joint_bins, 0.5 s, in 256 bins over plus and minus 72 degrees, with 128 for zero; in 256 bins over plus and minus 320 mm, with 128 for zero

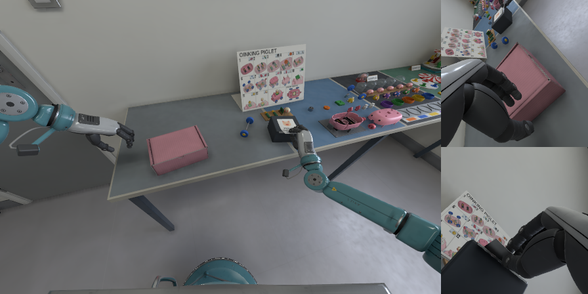R joints 32 51 -54 94 -78 -48 131, 620 -312 846, 91 0 -42, 42 0 91, 0, tips 15 41 123, 21 52 124, 4 52 125. L joints 46 65 -23 108 91 -75 -40, 489 319 923, 13 5 -99, -41 91 0, 36, tips 15 -21 124, 21 -72 125, 4 -72 126. Torso joints 234. Base. Camera 176 -1 1283, 64 -1 -76, -2 -100 0

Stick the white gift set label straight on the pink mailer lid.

128 139 135 151 150 129 107 0 128 128 128 128 128 128 128 128 128 128 128 128 128 128 128 128 97 128 128 128 128 128 128 128 128 128 128 128 128 128
